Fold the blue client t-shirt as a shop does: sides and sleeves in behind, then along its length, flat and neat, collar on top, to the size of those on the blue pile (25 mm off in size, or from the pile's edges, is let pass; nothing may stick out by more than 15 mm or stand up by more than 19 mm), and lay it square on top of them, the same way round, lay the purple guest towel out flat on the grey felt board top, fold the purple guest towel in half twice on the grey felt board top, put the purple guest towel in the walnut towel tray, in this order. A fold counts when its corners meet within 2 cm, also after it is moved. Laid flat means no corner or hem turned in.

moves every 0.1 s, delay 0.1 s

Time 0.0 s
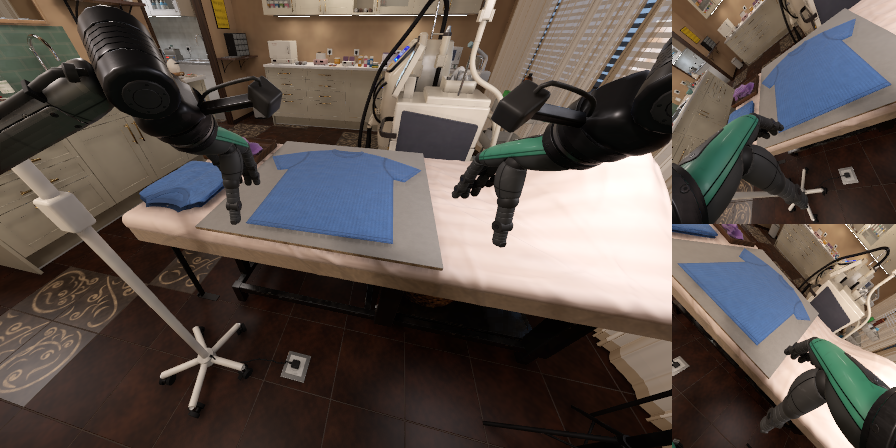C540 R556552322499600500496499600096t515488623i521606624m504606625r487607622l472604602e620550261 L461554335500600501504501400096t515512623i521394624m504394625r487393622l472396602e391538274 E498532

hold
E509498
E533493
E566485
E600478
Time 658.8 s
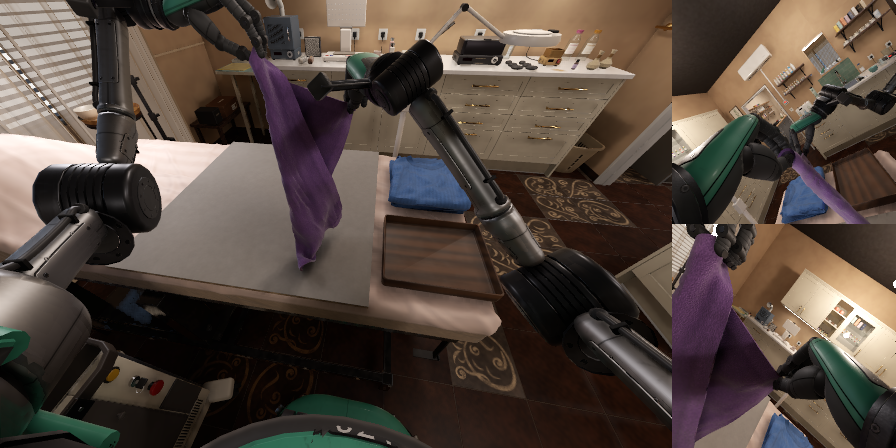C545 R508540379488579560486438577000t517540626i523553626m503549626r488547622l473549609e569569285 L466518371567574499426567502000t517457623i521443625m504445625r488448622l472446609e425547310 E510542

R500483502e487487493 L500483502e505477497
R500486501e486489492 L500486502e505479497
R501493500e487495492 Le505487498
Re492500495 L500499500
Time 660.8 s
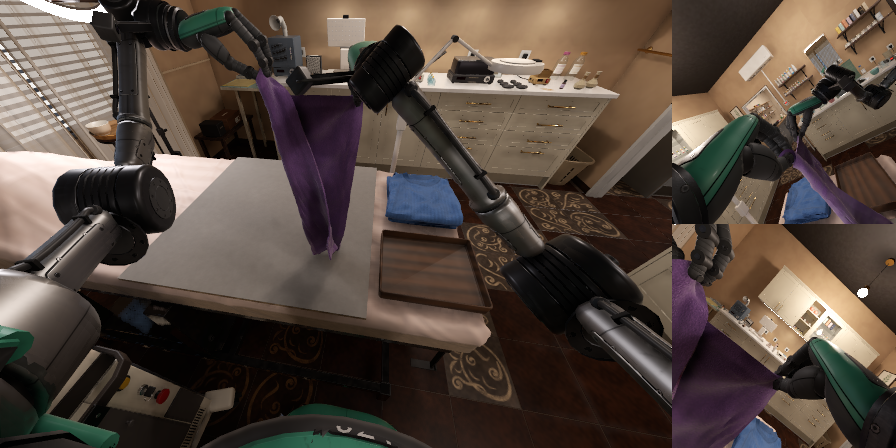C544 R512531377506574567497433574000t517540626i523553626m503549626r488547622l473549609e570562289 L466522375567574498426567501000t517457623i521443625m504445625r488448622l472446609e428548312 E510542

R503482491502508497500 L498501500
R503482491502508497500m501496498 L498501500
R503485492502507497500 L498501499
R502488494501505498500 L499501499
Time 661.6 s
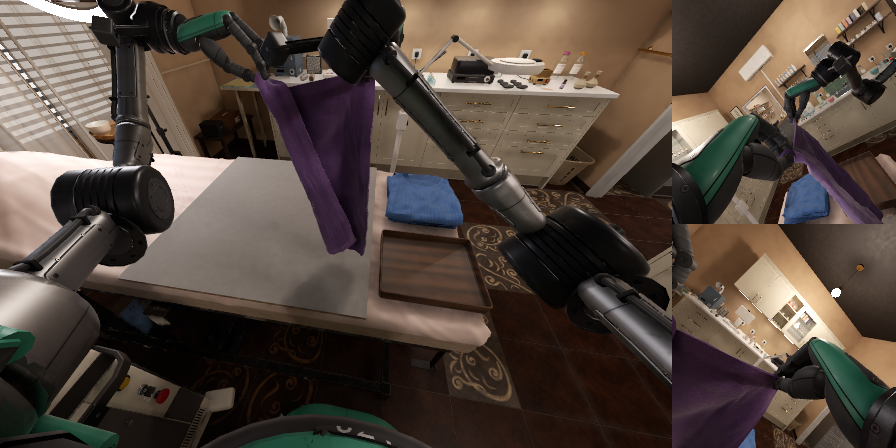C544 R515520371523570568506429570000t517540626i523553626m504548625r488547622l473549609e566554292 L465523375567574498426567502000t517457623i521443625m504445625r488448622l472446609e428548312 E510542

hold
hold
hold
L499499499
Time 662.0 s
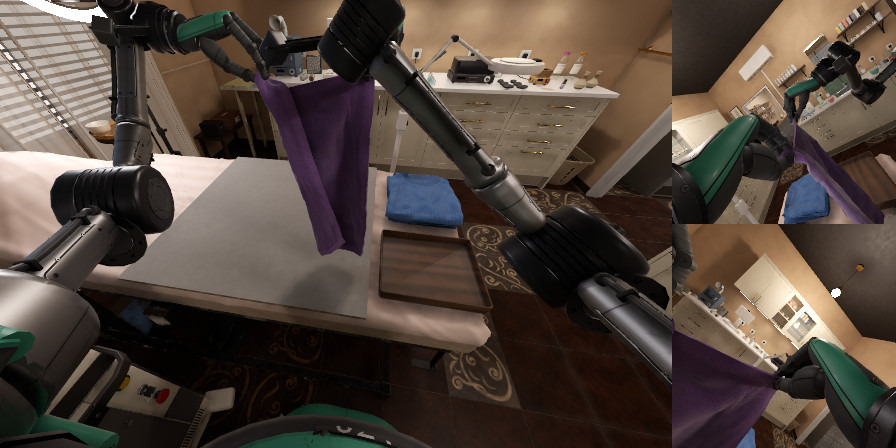C544 R515520371523570568506429570000t517540626i523553626m504548625r488547622l473549609e566554292 L465523375567574498426567501000t517457623i521443625m504445625r488448622l472446609e428548311 E510542

hold
hold
hold
hold
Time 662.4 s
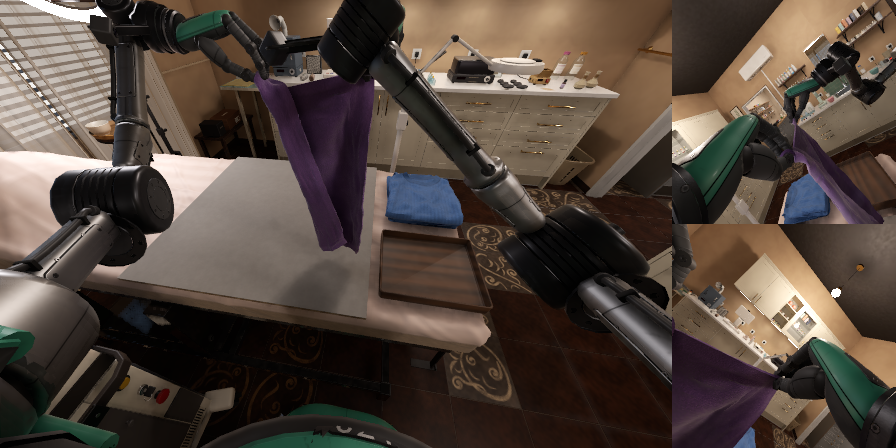C544 R515520371523570568506429570000t517540626i523553626m504548625r488547622l473549609e566554292 L465523375567574498426567502000t517457623i521443625m504445625r488448622l472446609e428548311 E510542

hold
hold
hold
hold
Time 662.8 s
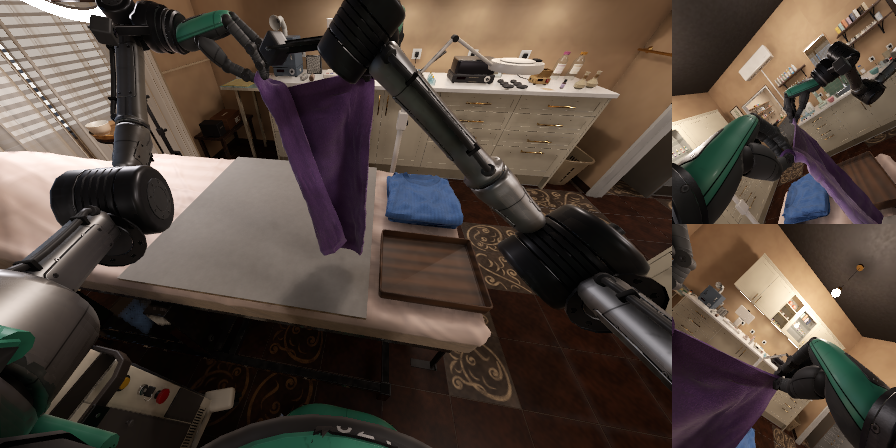C544 R515520371523570568506429570000t517540626i523553626m504548625r488547622l473549609e566554292 L464523375567574498426567501000t517457623i521443625m504445625r488448622l472446609e428548311 E510542

hold
hold
hold
hold
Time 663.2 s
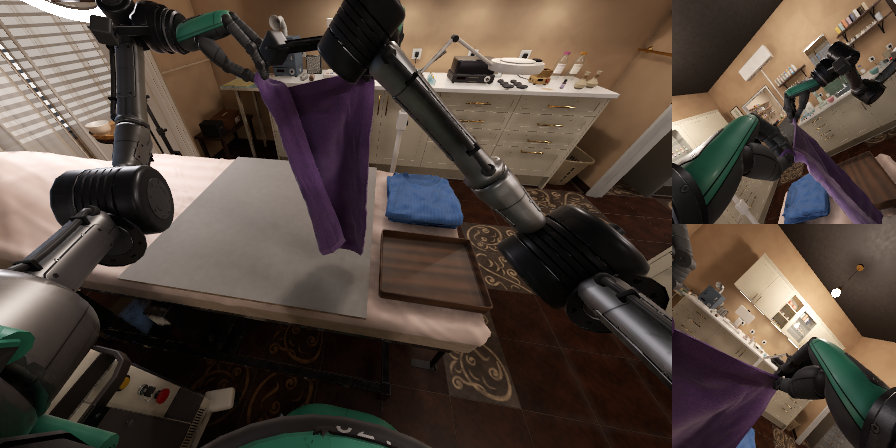C544 R515520371523570568506429570000t517540626i523553626m504548625r488547622l473549609e566554292 L464523375567574498426567501000t517457623i521443625m504445625r488448622l472446609e428548311 E510542

R499500504 L498500503500499500500
R497500508501500499500 L496500507500498499500
R494501514 L494500512500496499500
R493502519502500500500 L492501517501494499500
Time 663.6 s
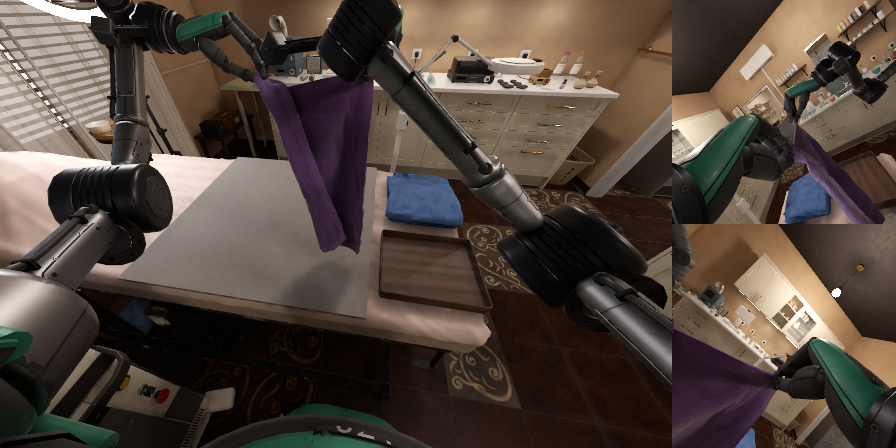C544 R514520373523569568506429570000t517540626i523553626m504548625r488547622l473549609e566553293 L464523376567574499426567500000t517457623i521443625m504445625r488448622l472446609e427547312 E510542

R491504524502500500500 L490502520501492499500
R490506526503500500500 L489503522500491499500
R490509526503500500500 L489505522500491498500
R489512524503499500500e494492502 L489506522501490498500
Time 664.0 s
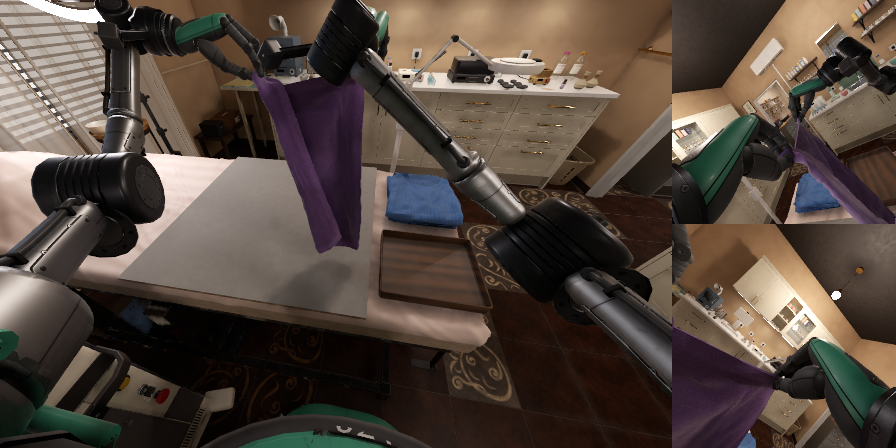C544 R511522382523568570506427568000t517540626i523553626m504548625r488547622l473549609e561552293 L460524385568573506427568493000t517457623i521443625m504445625r488448622l472446609e426543312 E510542

R489514521504499500500e498488503 L489508519501489498500
R490517518504500500500e501490501 L490510515500489499500
R492522513e499495501 L491516511500492500500
R492525509e500495501 L492520508500496501500
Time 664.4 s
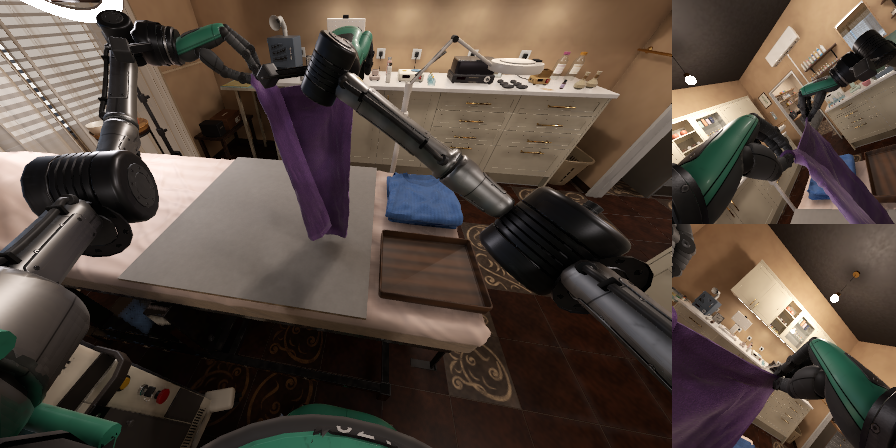C544 R506528392524564573505424565000t517540626i523553626m504548626r488547622l473549609e559548294 L456528393568571516431570483000t517457623i521443625m504445625r488448622l472446609e424543311 E510542

R494528506499499500500e502499500 L494525506
R496529504e501505499 L495527504500500501500
R497529503499500500500e499510498 L496529503500500502500
R497529502499500500500e498511498 L497529502
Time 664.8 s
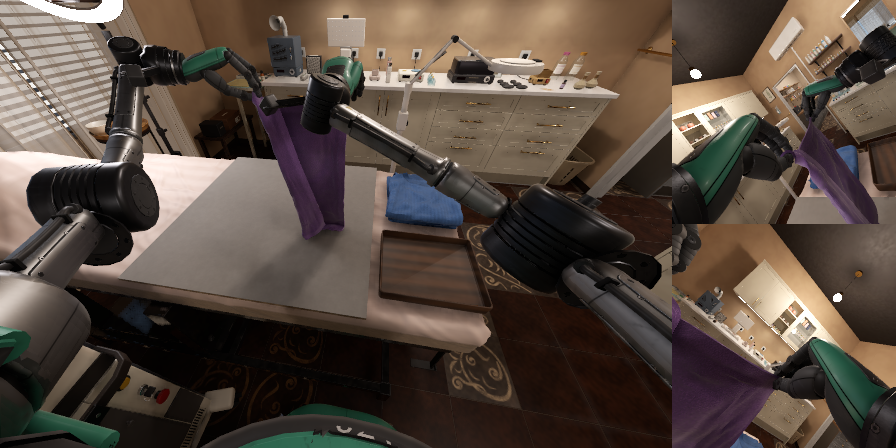C544 R504539395523564573505424565000t517540626i523553626m504548625r488547622l473549609e559548294 L453538396567572518431569480000t517457623i521443625m504445625r488448622l472446609e423547310 E510542

R496529501e499507499 L497530502
R497529501499500500500e501502499 L497530501500500501500
R497529501e500504498 L497530501
R497529500e498507498 L497529500499500502500
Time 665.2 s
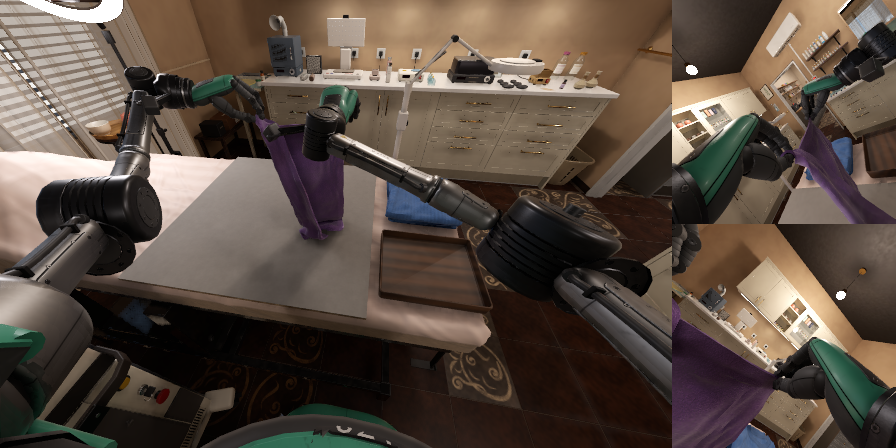C544 R502551396523565572505425566000t517540626i523553626m504548625r488547622l473549609e559551294 L452551397566573518430568480000t517457623i521443625m504445625r488448622l472446609e423551309 E510542

R497530499498500501500e499504499 L497530499
R497529498e499502500 L497530499499501502500
R498528496498500500500 L498529497500501502500
R498529494497500500500 L498528495500501503500
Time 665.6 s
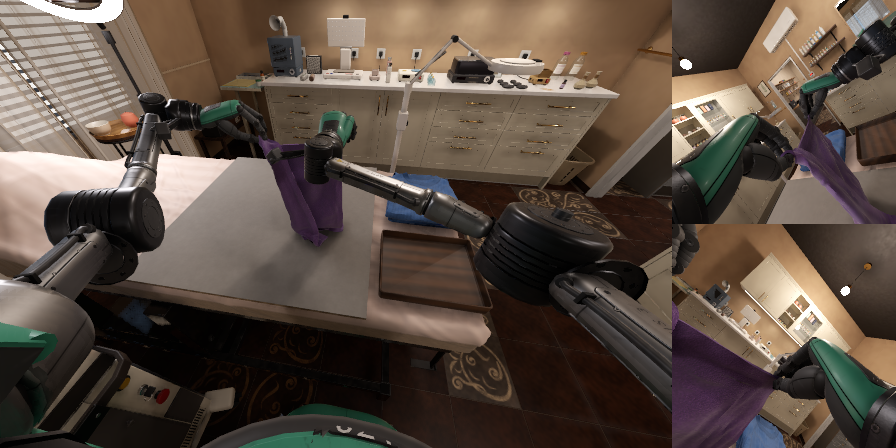C544 R501564396523566571506426567000t517540626i523553626m504548626r488547622l473549609e558553293 L450564397564575517428566480000t517457623i521443625m504445625r488448622l472446609e423554309 E510542

R498529491497500500500 L498529493499501503500
R498528489498500500500 L499528491499501502500
R498527488498500500500 L499528490499501502500
R498527488498500500500 L499527489500501502500
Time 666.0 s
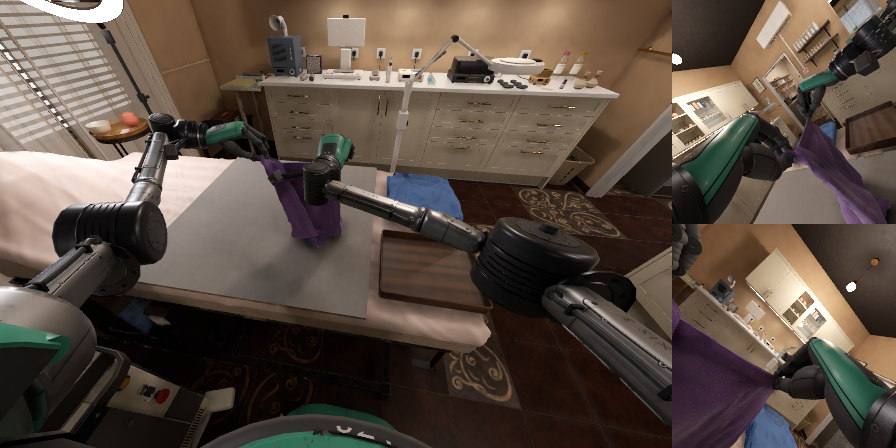C544 R500576393523569569505428570000t517540626i523553626m504548625r488547622l473549609e558558292 L449576394562577516425564480000t517457623i521443625m504445625r488448622l472446609e422560306 E510542

R499527487498500501500 L499526489500502502500
R499527486498500501500 L499527488499502502500
R499526485497500500500 L500526488499501502500
R499527485497500500500 L500526488499501502500
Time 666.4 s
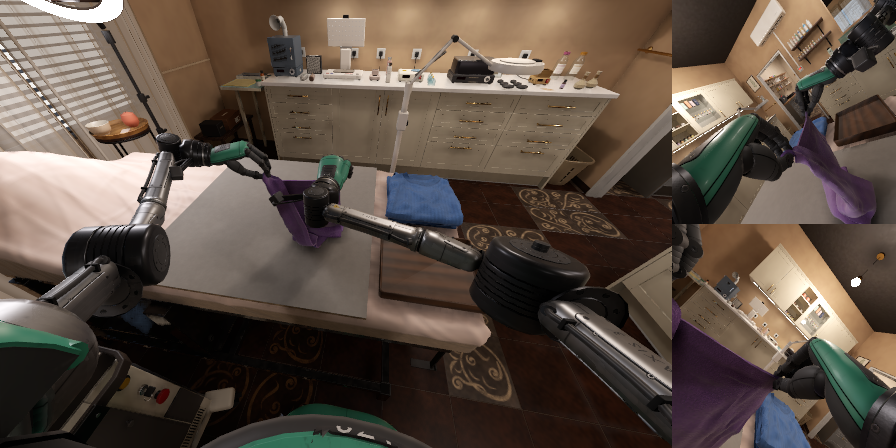C544 R500587388523571567506430572000t517540626i523553626m504548625r488547622l473549609e559564290 L449587390560579514423561482000t517457623i521443625m504445625r488448622l472446609e422567303 E510542

R499526485498500500500 L499526487499501502500
R498526485498500500500 L499526487500501502500
R498525484497500500500 L499526486500502503500
R499525483 L499524485499502503500
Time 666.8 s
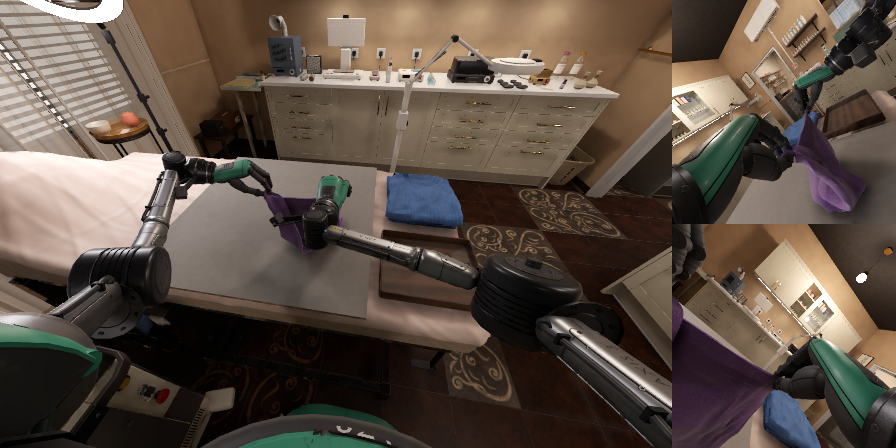C544 R499599381523573564506433574000t517540626i523553627m504548625r488547622l473549609e560570287 L448599385557581513421559482000t517457623i521443625m504445625r488448622l472446609e421575298 E510542

R499525482498500500500e503509494 L500524484499502503500
R499524482497500500500e502508495 L500524484499501503500
R499523482e502509494 L500523483499502503500
R499523481498500501500e502511493 L499523482499502503500
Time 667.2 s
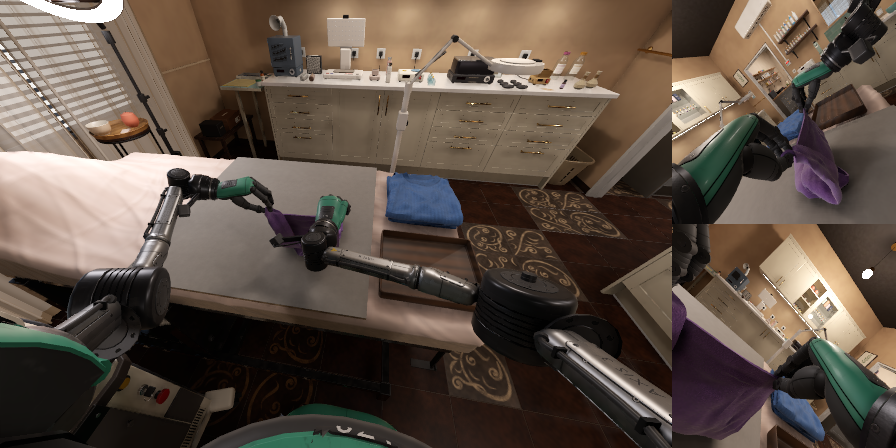C544 R498609374523575562506436576000t517540626i523553627m504548625r488547622l473549609e561574284 L448609378554583511418555483000t517457623i521443625m504445625r488448622l472446609e420581293 E510542

R498523480497500501500e502510492 L500522482500502503500
R499522479497500500500e502510492 L500522482500501503500
R499522478497500500500e502510492 L500521481499501503500
R499521478e502510492 L500522480499502503500
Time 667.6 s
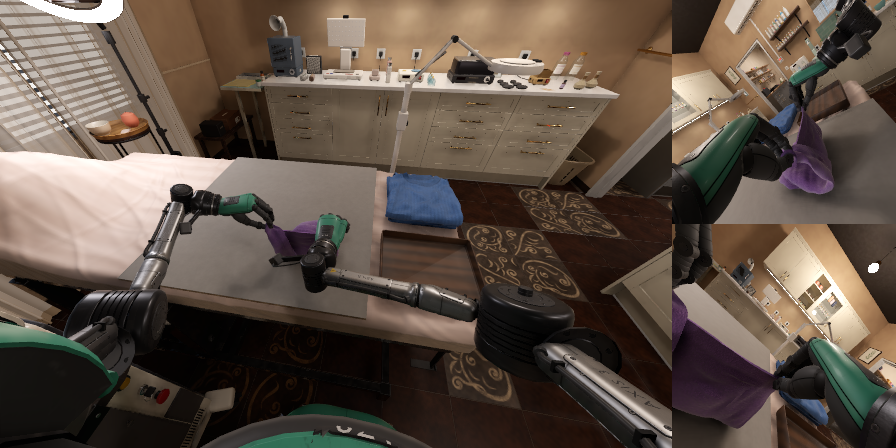C544 R498619366522577559506438578000t517540626i523553627m504548625r488547622l473549609e561579281 L448619371550586509415551485000t517457623i521443625m504445625r488448622l472446609e419587286 E510542

R499520479498500500500e502510493 L500521480499502503500
R499520478497500500500e502510492 L500521480499502503500
R498519477496500500500e502510492 L500520479499502504500
R499518476496500500500e502508492 L499519479500502504500
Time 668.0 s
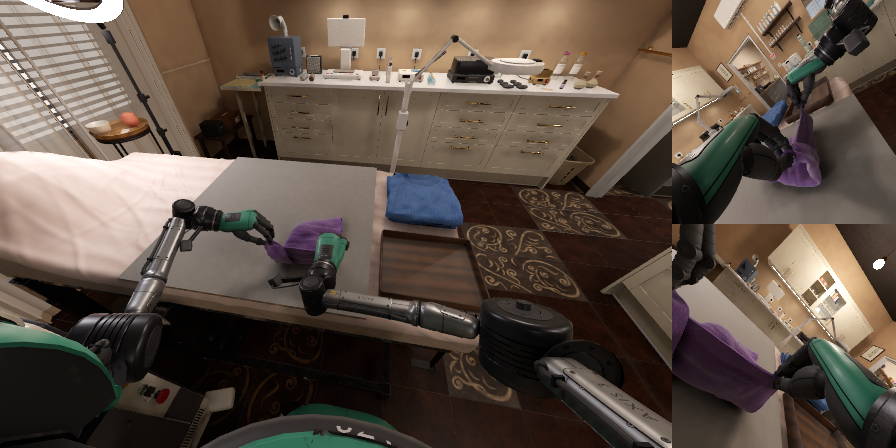C544 R497628357522579557506441580000t517540626i523553627m504548625r488547622l473549609e562583278 L448628363547588507413547486000t517457623i521443625m504445624r488448622l472446609e418592279 E510542

R499518476496500500500 L499520478500502504500
R499517476495500501500 L500519478499502504500
R499517475495500501500 L500518477499502504500
R499516475495500500500 L500517478499502504500
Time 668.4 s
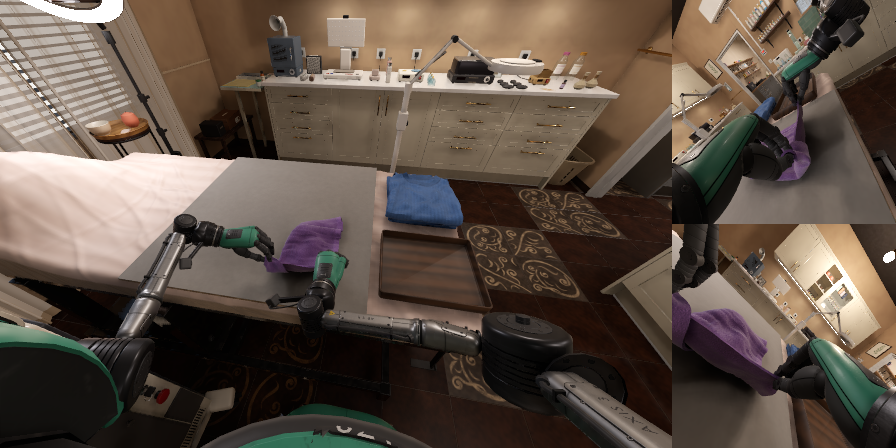C544 R497636347522583552506446584000t517540626i523553627m504548625r488547622l473549609e563586274 L447637354541591505410542489000t517458623i521443625m504445624r488448622l472446609e417596271 E510542

R499513477496500500500 L500515479499501504500
R499511479496500500500 L500512481499501504500
R499507484497500500500e501502497 L500508485500501503500
R499504489498500500500 L500505490500501502500
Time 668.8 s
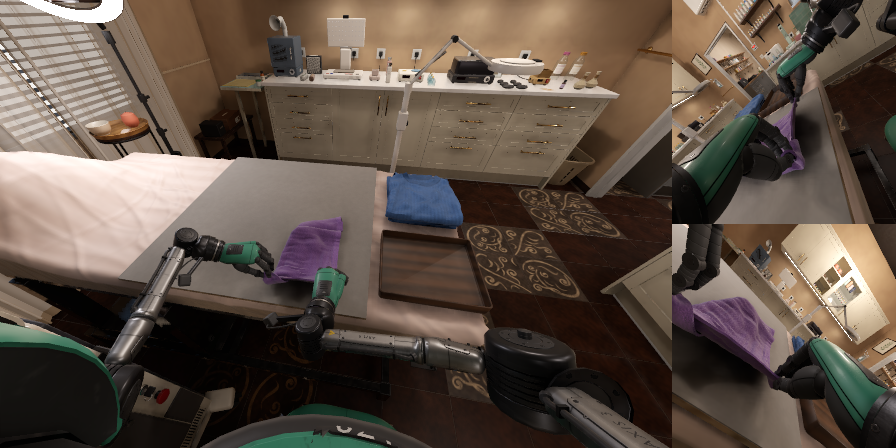C544 R496642337521586547506451587000t517540626i523553627m504548625r488547622l473549609e564590270 L447643345536593503407536490000t517458623i521443625m504445624r488448622l472446609e415598263 E510542

R500501495
L500501498
hold
R500500500
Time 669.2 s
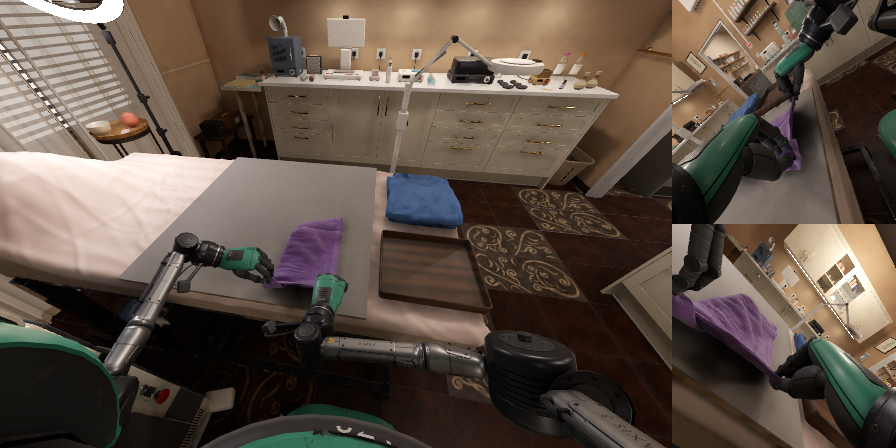C544 R496644334521587545506453588000t517540626i523553627m504548625r488547622l473549609e565590270 L447645342534594503407535491000t517458623i521443625m504445624r488448622l472446609e415599260 E510542

hold
Lt499491497
Lt499493498i499506498m501501500
Lt499494498
L500500501t499497499i500504499m501500500r500499500l500499500
Lt499503500i500501499m500498500r500495500l500495500
Lt498507501i500499500m500497500r500493500l500494500
Ll500494500
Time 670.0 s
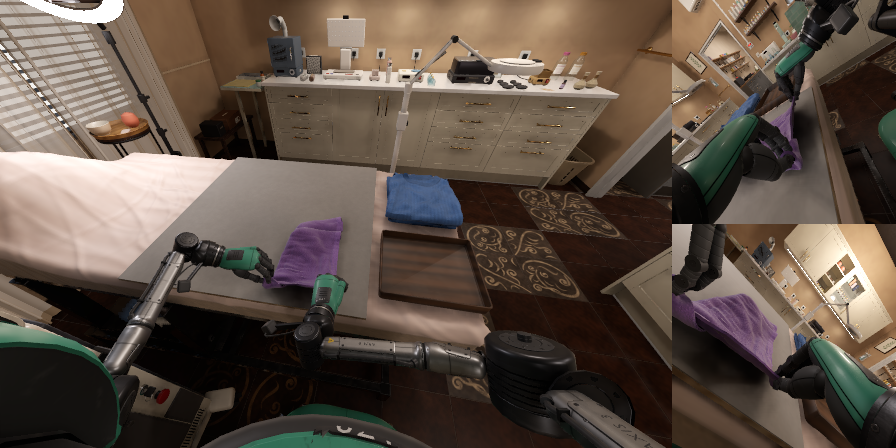C544 R496644334521587545506453588000t517540626i523553627m504548625r488547622l473549609e565590270 L447645342535594503407535491001t516460623i521443625m504444625r488446622l472443609e415599261 E510542

Lt499504501
Lt500504500i500497500m500497500r500497500l500496500
L499500500t500504500i500496500m500496500r500496500l500496500
L498500500t500502500i500498500m500498500r500498500l500498500
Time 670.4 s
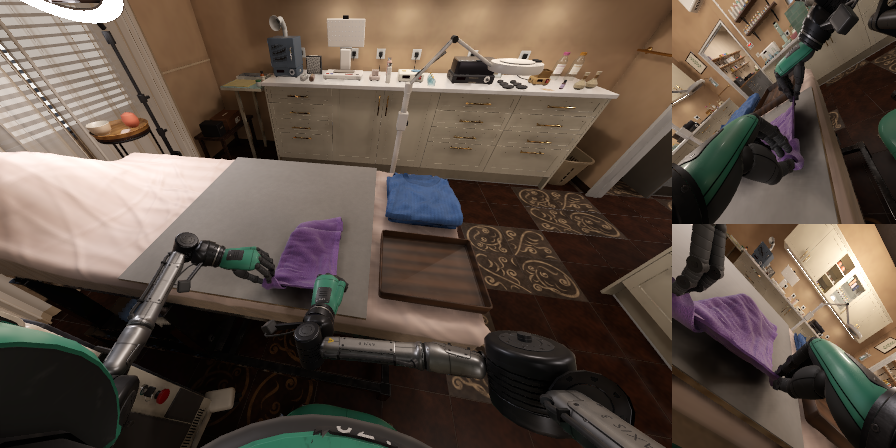C544 R496644334521587545506453588000t517540626i523553627m504548625r488547622l473549609e565590270 L447645342535594503407535491010t515466624i521441625m504440625r488440622l472438609e415599261 E510542

L497499500t500505500i500495500m500495500r500494500l500495500
L497499500t500503500i500497500m500497500r500497500l500498500
L495499500t500508500i500493500m500493500r500493500l500493500
L492497500t500503500i500498500m500498500r500498500l500498500
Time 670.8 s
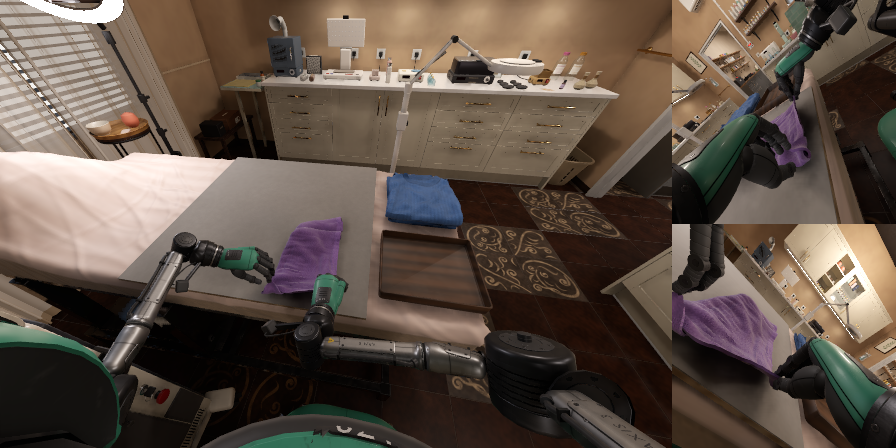C544 R496644334521587545506453588000t517540626i523553627m504548625r488547622l473549609e565590270 L446645342535594503407535491020t515470624i521436625m504435625r488435622l472433609e414598261 E510542

L487492500t500507500i500494500m500494500r500494500l501493500
L483488500500500501500t500502500i500498500m500498500r500498500l501498500
L483486499500496501500t500507500i500493500m500493500r500493500l500493500
L485485498499492502500t500502500i500498500m500498500r500498500l500498500
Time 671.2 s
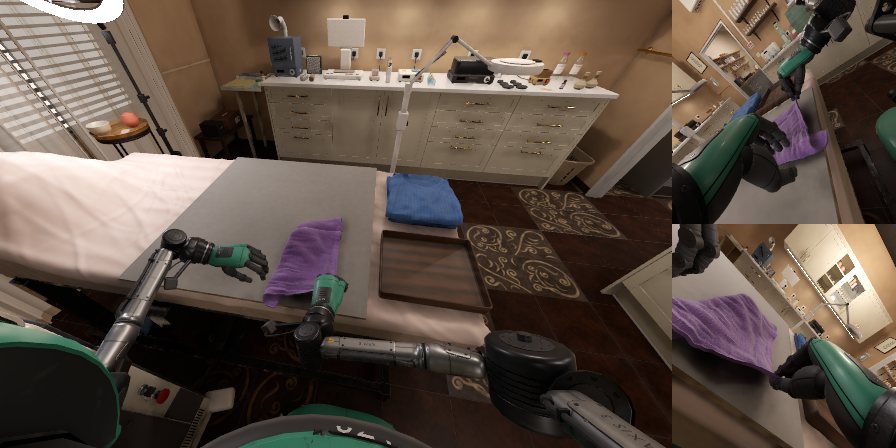C544 R496644334521587545506453588000t517540626i523553627m504548625r488547622l473549609e565590270 L440641342534594503406534490031t515476624i521430625m504430625r487430622l473427609e412597261 E510542

L489485497499488502500t500505500i500495500m500495500r500495500l500495500
L491484497499485503500t500502500i500498500m500498500r500498500l500498500
L493483496499484503500t500503500i500497500m500497500r500497500l500497500
L493481496499484503500i500498500
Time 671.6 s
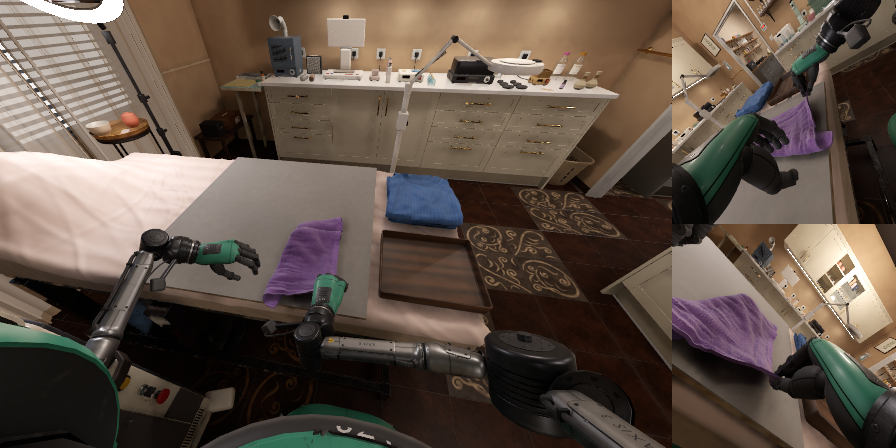C544 R496644334521587545506453588000t517540626i523553627m504548625r488547622l473549609e565590270 L435635341529595508409530472040t514481624i521426625m504425625r487425622l473423609e409597254 E510542

L493482496499486503500t501502500r500498500
L494484496499488503500i500499500m500499500l500499500
L496487497500490502500
L498490498500493501500
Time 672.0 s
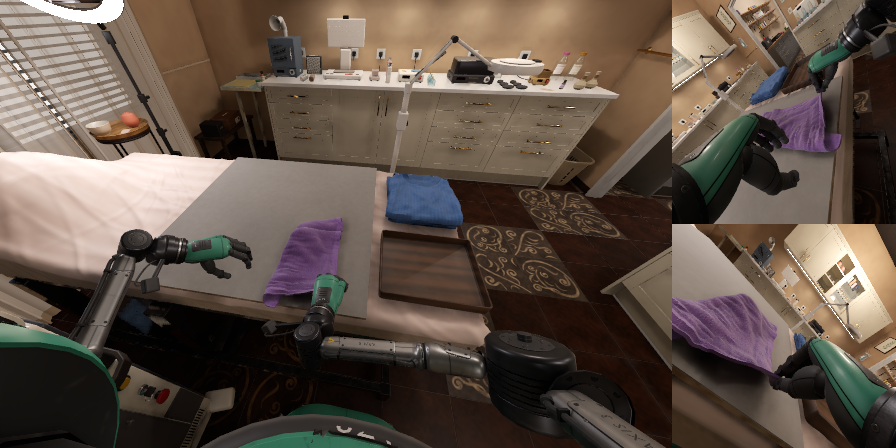C544 R496644334521587545506453588000t517540626i523553627m504548625r488547622l473549609e565590270 L432628340523596512415526455044t515483624i521424625m504424625r487423622l473421609e409598246 E510542

L498495499
hold
L500500500500500500500
hold
hold
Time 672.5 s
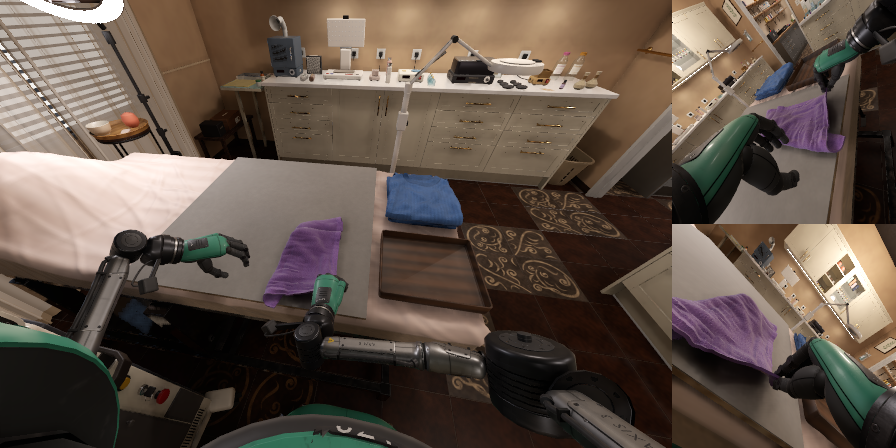C544 R496644334521587545506453588000t517540626i523553627m504548625r488547622l473549609e565590270 L431626340522597513417526451044t515483624i521424625m504423625r487423622l472421609e409598243 E510542

R503500498
R505500497
R508499496
R511499495
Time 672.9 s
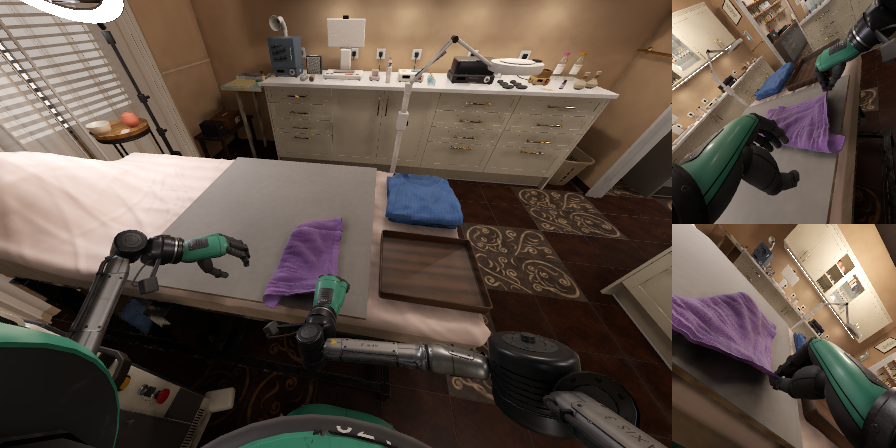C544 R497644333521587545506453588000t517540626i523553627m504548625r488547622l473549609e566590270 L431626340522597513417526451044t515483624i521424625m504423625r487423622l472421609e409598243 E510542

R515499494
R516499493
R517498493
R517498494499501500500
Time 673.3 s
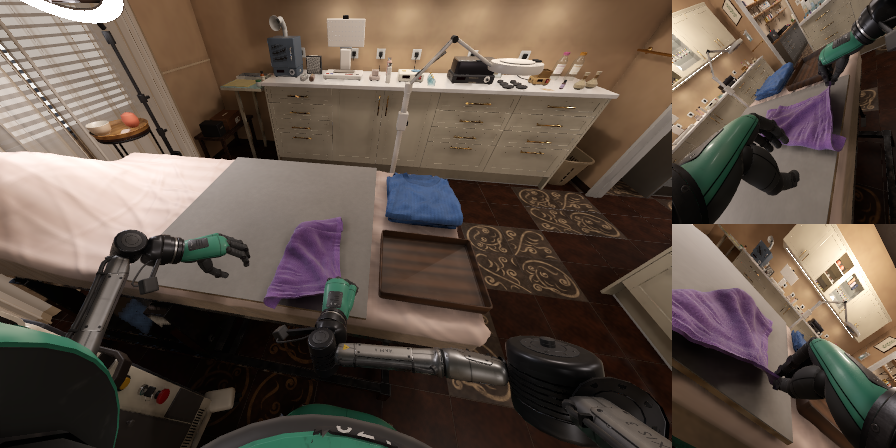C544 R503643331521587545506453588000t517540626i523553627m504548625r488547622l473549609e571590268 L431626340522597513417526451044t515483624i521424625m504423625r487423622l472421609e409598243 E510542

R517497494e516496499
R517497495e517495499
R517496495e517495497
R516495495e517495496
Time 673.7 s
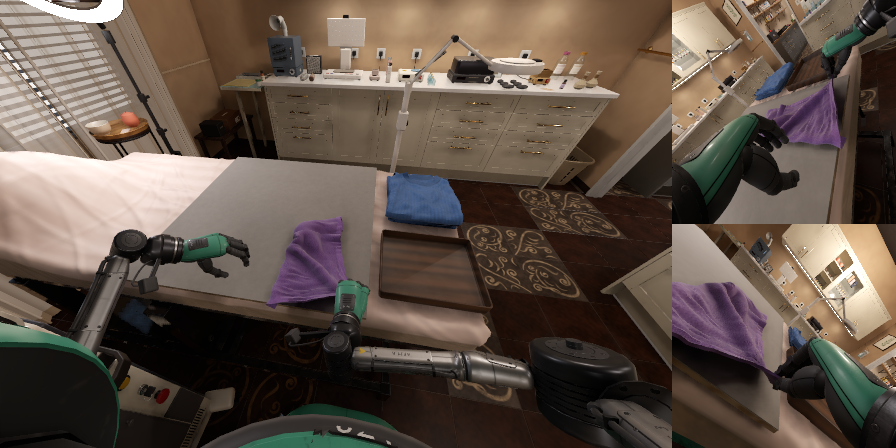C544 R511642328521587544507453588000t517540626i523553627m504548625r488547622l473549609e579588267 L431626340522597513417526451044t515483624i521424625m504423625r487423622l472421609e409598243 E510542

R515495496
R513496497
R510496498
R507497499
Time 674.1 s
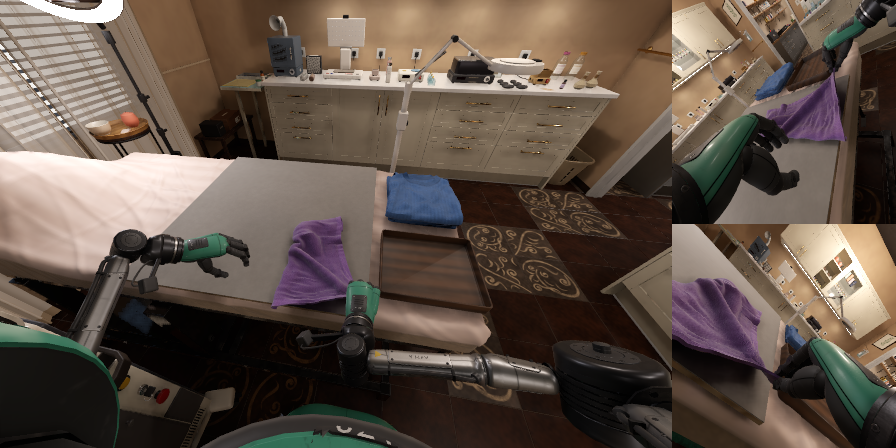C544 R516640327521587544507453588000t517540626i523553627m504548625r488547622l473549609e585587265 L431626340522597513417526451044t515483624i521424625m504423625r487423622l472421609e408598243 E510542

hold
hold
hold
hold
hold
